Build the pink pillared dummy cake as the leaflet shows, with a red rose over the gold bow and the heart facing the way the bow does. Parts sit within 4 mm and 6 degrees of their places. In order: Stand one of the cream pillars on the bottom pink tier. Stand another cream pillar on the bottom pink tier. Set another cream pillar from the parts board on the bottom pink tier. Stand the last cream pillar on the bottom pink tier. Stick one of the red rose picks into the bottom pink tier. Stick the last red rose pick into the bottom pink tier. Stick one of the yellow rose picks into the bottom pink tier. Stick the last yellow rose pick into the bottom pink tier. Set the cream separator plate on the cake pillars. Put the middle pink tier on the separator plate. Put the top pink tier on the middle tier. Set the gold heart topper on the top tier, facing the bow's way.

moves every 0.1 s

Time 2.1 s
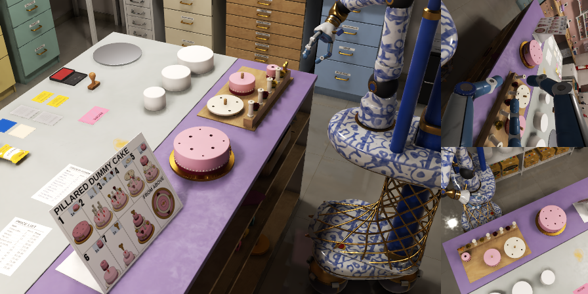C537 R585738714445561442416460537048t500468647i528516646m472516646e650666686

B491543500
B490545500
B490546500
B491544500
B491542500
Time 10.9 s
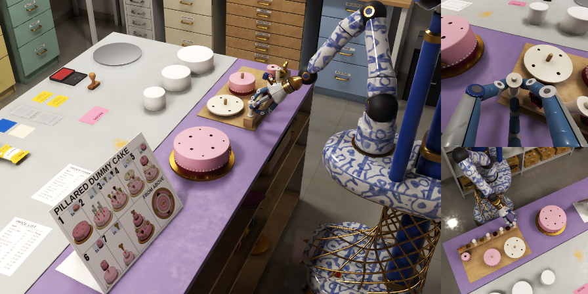C537 R531786698421561506536539585027t500482647i514509649m475515646e634686697

R500482499
R499471499
R496464497
R486467488500501501500
R475475477501501501500
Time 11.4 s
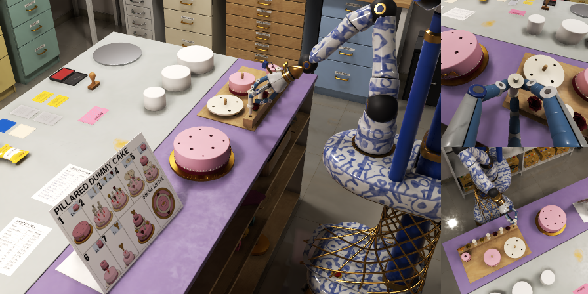C537 R529771695421561507537539584026t500484647i514511649m475515646e638679687

R466483470502501500500
R464488467502502499500
R463490466502502500500
R462491465502502500500
R462492465502502500500
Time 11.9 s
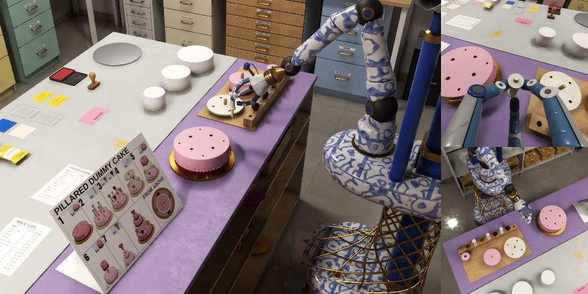C537 R509765679421561511539536584026t500484647i514511649m475515646e619672668

R462492465503502499500
R462492465503503499500
R463492465503503500500
R465493467503502500500
R467495470503502499500
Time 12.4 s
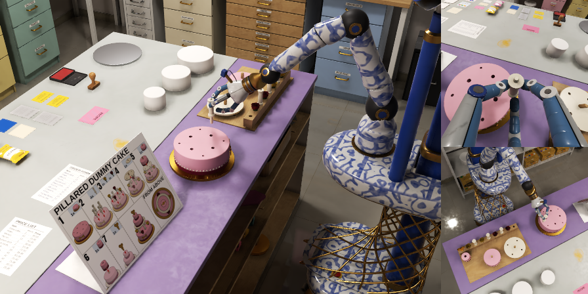C537 R489760661422561516543533584026t500484647i514511649m475515646e603674646

R471498473503502499500
R474499475503501500500
R477499479503501501500
R483502484
R490506490502501501500
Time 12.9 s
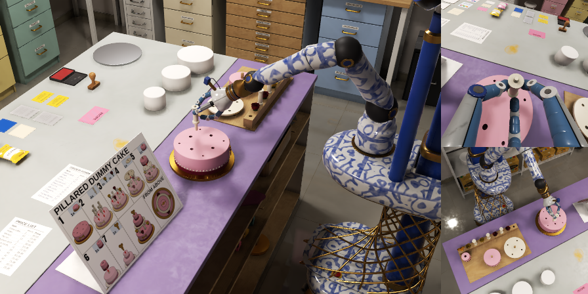C537 R476760649423561519545530584026t500484647i514511649m475515646e593685617

R496505497
hold
hold
hold
hold
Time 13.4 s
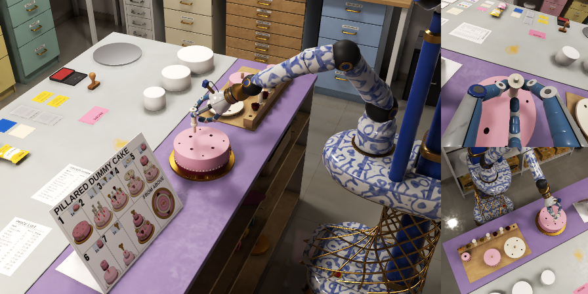C537 R475762648423560521545530584026t500484647i514511649m475515646e592686616

hold
hold
R496506501499500501500
R492511502498500502500
R492510504498500502500
R494506501498500502500e493499530
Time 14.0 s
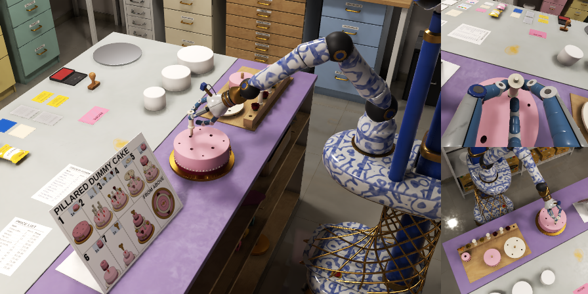C537 R472765649421559520545532583026t500484647i514511649m475515646e589684628

R497505498e495500519
R499505500e497501511
R500505500e497501507
R500505500e497501505
Re498501503
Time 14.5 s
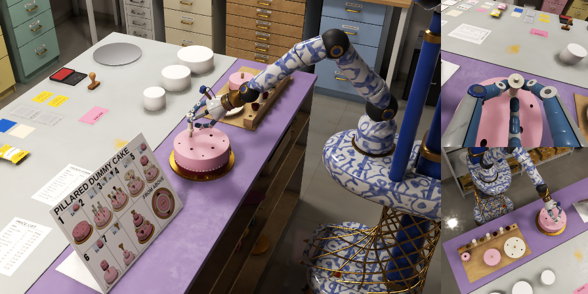C537 R471768648421558519545533583026t500484647i514511649m475515646e587685634

hold
hold
hold
R500508500
R500515500
R500517500
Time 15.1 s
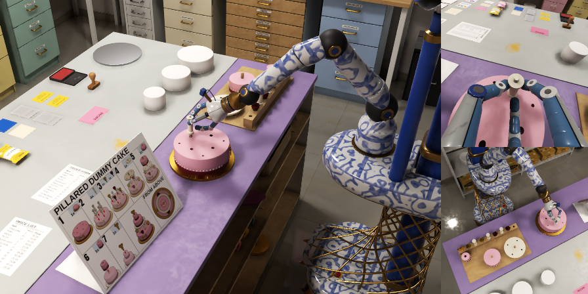C537 R471771648421558519545533583026t500484647i513511649m475515646e585686636

R500515500
R500510500
hold
hold
hold
Rt500494498i505503499
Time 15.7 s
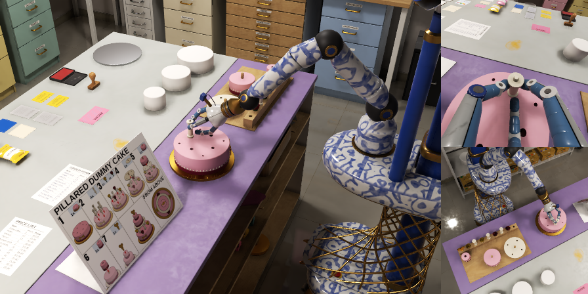C537 R471775648421558519544533583026t500483647i514510649m475515646e583688638

hold
Rt500494498
Rt500491500i506503500
Rt500494502i505501500
Rt500497502i504500499
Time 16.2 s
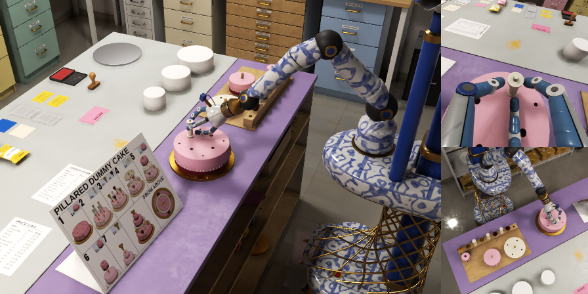C537 R471776648421558519545533583039t500472646i522514648m475515646e583688638

hold
Rt500501500
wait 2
R508496499t500496500i504502499m498501500
R516491497
R518480499i503502500
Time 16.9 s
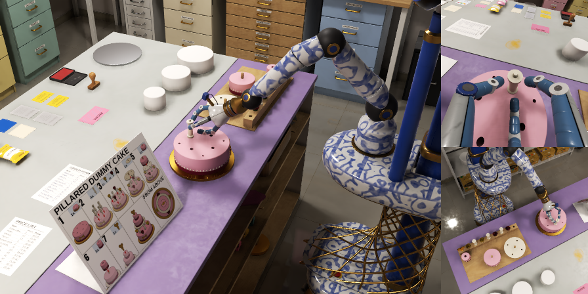C537 R475774648421558519544533583044t500470647i525515646m474515646e586685639

R518473504499501500500
R523478516499502500500
R530489528499502500500
R533497535499503500500
R535501537499503500500
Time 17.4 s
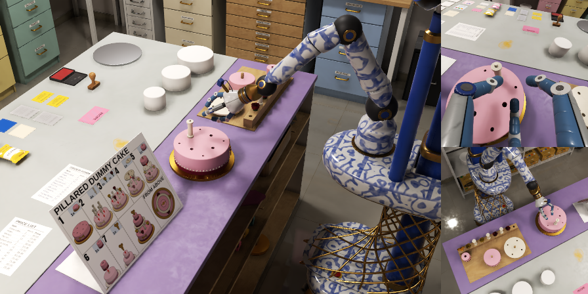C537 R489765658421558521547534581046t500469647i527516647m473516646e599676644

R536503537499503500500
R536504538498503501500
R535504538498503501500
R535504538498503500500
R536504538499503500500
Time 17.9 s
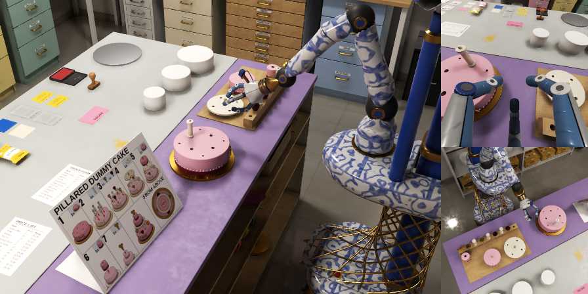C537 R508767677421557524551537578046t500469647i527516647m473516646e611672655

R536504538499503500500
R536504537499503500500
R535503537499503500500
R536503538499503500500e516497506
R536504538498503500500e514498505
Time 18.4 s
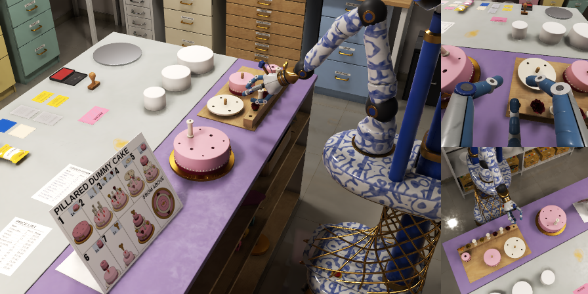C537 R528769697422557527555539574046t500469647i527516647m473516646e622670660

R536504537498503500500e513499507
R535504537499504500500e512500510
R533507534499503500500e509502512
R528510529499502500500e506504515
R517513518500502500500
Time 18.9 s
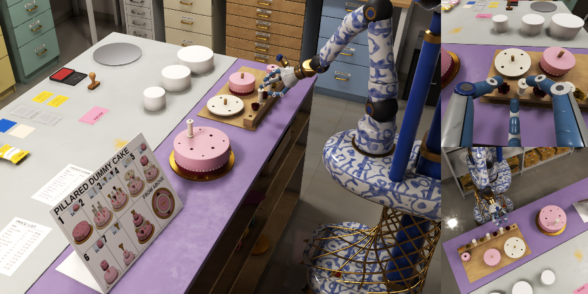C537 R546773715424557529558541570046t500469647i527516647m473516646e628670666

R508514509
R503509503
hold
R500500500
hold
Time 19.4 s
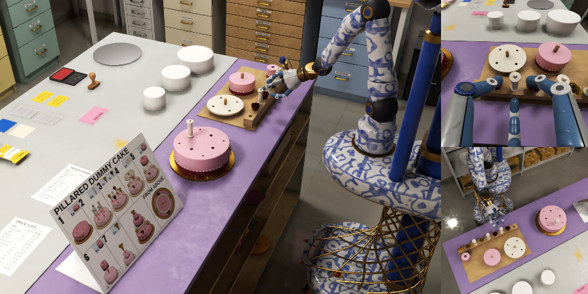C537 R548776718424557530559541570046t500469647i527516647m473516646e627671670

hold
hold
hold
R498505501
R494511502
R491517504
